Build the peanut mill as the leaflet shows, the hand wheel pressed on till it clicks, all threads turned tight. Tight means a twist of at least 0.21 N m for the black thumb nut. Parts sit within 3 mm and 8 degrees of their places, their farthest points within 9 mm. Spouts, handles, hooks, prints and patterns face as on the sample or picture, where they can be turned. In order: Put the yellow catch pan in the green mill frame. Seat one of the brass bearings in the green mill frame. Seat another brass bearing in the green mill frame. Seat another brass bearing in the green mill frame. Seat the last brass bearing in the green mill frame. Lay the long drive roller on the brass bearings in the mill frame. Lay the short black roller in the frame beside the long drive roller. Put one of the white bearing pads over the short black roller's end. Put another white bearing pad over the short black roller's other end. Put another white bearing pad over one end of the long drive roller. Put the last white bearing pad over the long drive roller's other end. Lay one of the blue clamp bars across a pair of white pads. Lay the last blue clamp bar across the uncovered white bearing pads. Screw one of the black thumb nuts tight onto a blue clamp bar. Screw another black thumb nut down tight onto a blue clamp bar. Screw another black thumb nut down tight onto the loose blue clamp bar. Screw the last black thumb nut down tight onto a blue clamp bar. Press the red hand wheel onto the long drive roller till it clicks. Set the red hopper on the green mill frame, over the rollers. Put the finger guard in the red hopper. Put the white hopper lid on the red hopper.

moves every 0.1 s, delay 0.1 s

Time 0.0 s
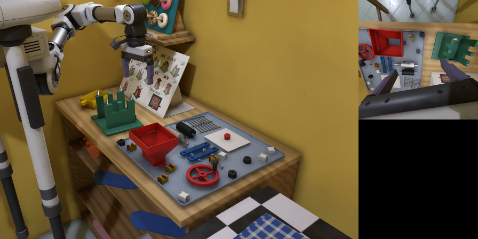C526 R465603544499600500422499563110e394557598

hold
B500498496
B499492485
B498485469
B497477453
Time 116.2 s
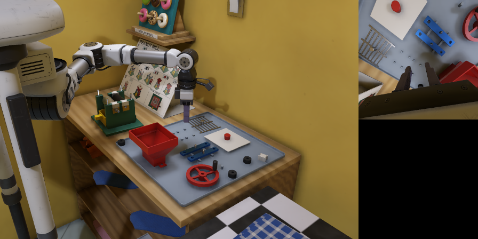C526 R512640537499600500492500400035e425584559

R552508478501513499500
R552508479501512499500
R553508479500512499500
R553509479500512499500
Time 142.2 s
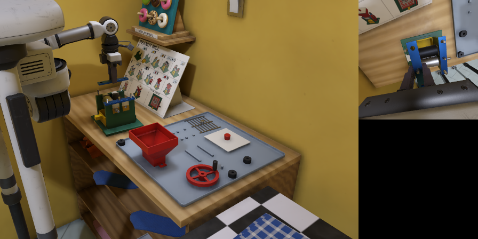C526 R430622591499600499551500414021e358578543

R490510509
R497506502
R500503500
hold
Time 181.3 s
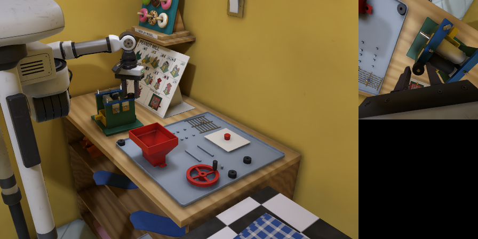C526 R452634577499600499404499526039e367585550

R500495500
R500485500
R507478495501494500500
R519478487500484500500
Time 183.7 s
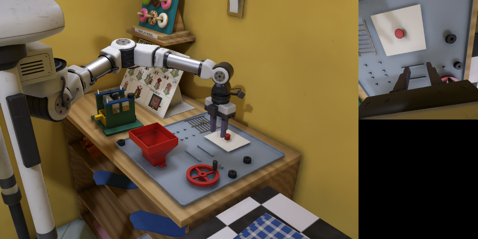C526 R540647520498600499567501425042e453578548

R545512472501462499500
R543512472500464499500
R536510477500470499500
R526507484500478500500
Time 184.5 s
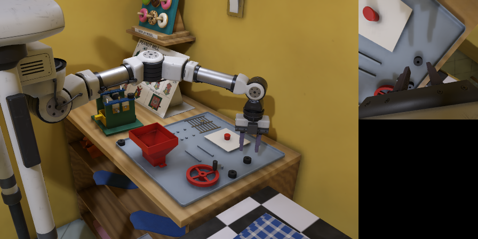C526 R564654505498600499599502484042e478584528

hold
hold
hold
R500505500501492500500
R500511500501484500500
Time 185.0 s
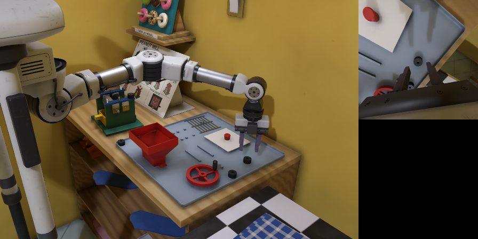C526 R564654506499600499599501485042e478584529

R499520500501482500500
R499525500500484500500
R500522500500490500500
R500516500
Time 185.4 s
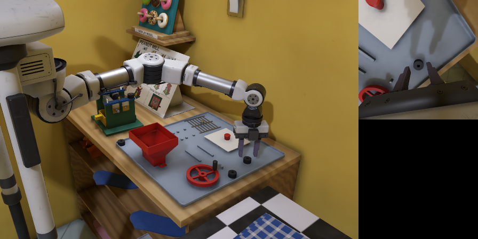C526 R563661506499600500600501507042e478587528

R500508500
R500503500
hold
R500500500500500500460
R500500500500500500460
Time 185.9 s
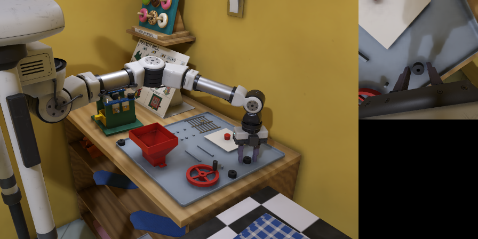C526 R563665505499600500599501510042e479589528

R500500500500500500460
hold
R500500500500500500469
hold
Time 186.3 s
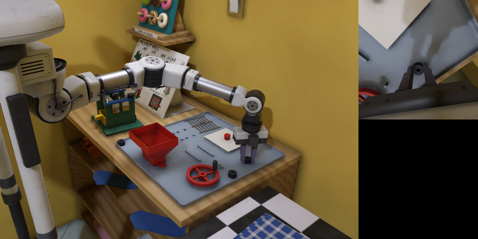C526 R563665505499600500599501510025e479589528

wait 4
R500491500
R497482501500499500500
R487474506500496500500
R474473512500492500500e476485524
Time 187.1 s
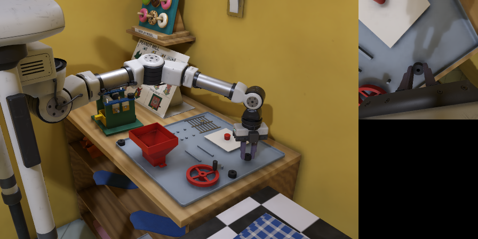C526 R563661506499600500599501511025e478587528

R461476517500489500500e465484532
R453481520500486501500e459483533
R450485521500485501500e455481531
R449487521499485501500
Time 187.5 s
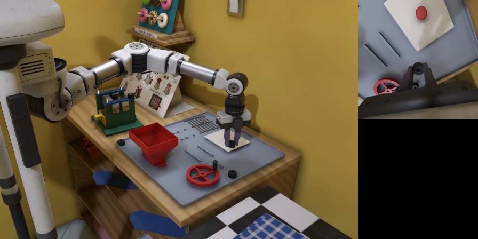C526 R547651513499600501596500528025e465580540

R449487522499485501500
R449487522500484501500
R449487522500484501500
R449487522500484500500
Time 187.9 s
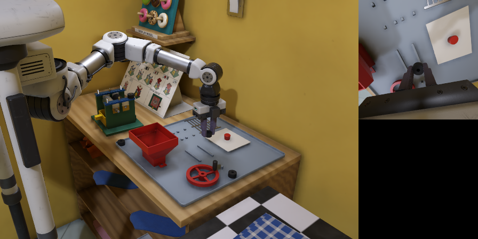C526 R526646522499600501588500548025e446573551

R449487522499485500500
R449487522499485501500
R450487522500485501500e445489505
R450487522500484501500
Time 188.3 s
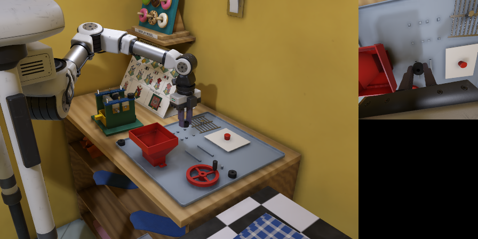C526 R505641531499600500575501566025e424566556

R449487522500484501500
R449487522500485501500
R450487522500485500500
R450487522500485500500
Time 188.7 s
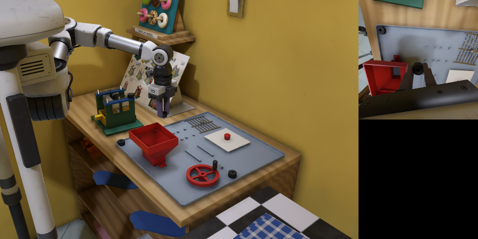C526 R485635540499600500559500581025e401562555

R450487522500485501500
R449487521500485501500
R450487521500485501500e451496478
R450487522500485500500
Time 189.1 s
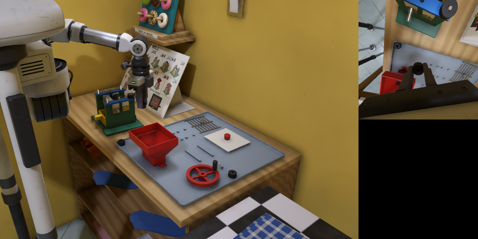C526 R464630549499600500541500591025e378557548

R450487522500485500500
R449487522500484501500
R450487521500485501500
R453489520500486500500
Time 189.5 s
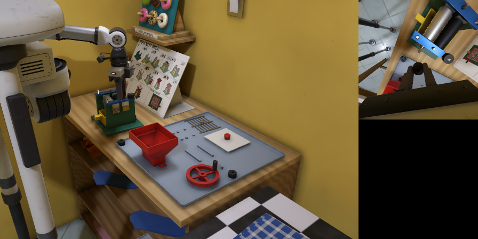C526 R443624558498600500519500598025e359556537

R463496516500489500500
R475504512500492501500
R488507506500496501500
R496506502
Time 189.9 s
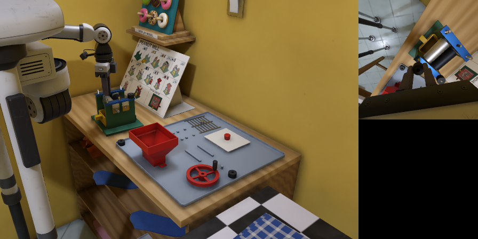C526 R430624563498600499505501600025e349555527

hold
R500502500
hold
hold
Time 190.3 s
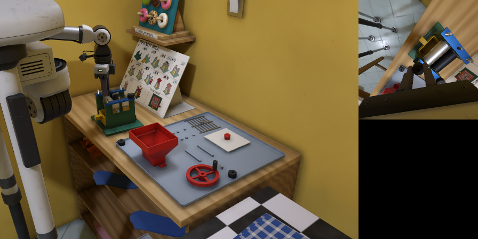C526 R429625564498600500505500600025e349556527

hold
R500506500500499499500
R500512500e497510503
R500514500e499510504
R501512500
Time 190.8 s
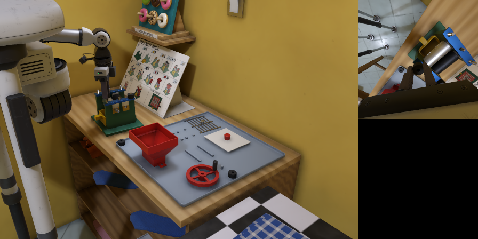C526 R429628564499600499504501600025e348558528

R500511500
R500510500
hold
hold
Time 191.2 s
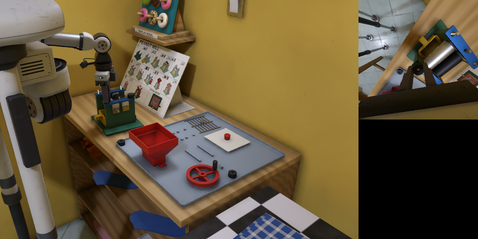C526 R429632564499600500504500600025e348560529

R500502500500523500500
R500502500500546500500
R500502500500558500500
R500502499499558500500
